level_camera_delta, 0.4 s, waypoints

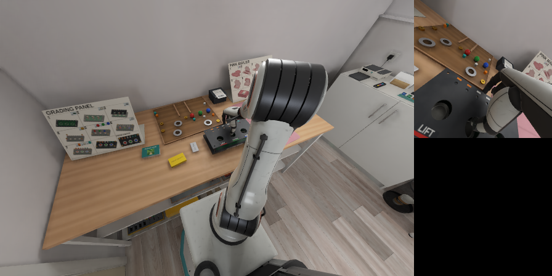R 138 663 623, -1 100 1, -38 -2 92, 50, tips 21 19 177, 21 117 178, 9 64 89, -14 61 80, -31 59 73. Base. Camera 732, 0 78 63, 100 0 0

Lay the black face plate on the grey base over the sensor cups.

R498504496499500500485t501515498i501485499m500500500r500500500l501500500
